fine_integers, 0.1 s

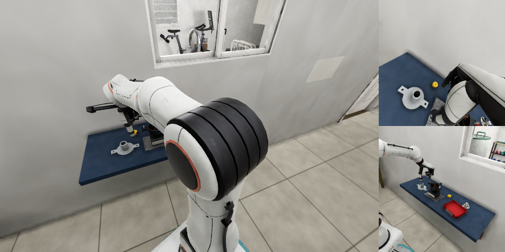R 627 -24 139, 1 -1 -100, 96 -30 1, 51, tips 21 17 177, 21 116 178, 9 62 105, -14 57 94, -30 55 84. Base. Camera 7 103 613, 60 -48 -64, -63 -78 0
62679,-2415,13950,25215,18599,9,5074,2121,1730,17662,2108,11640,17826,893,6229,10528,-1397,5719,9382,-3029,5506,8424,0,0,0

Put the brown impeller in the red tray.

61651,-5629,15369,25224,18576,-62,3650,2122,2685,17662,2109,10413,17824,896,6228,10516,-1398,5718,9385,-2998,5510,8438,-6,-4,-2
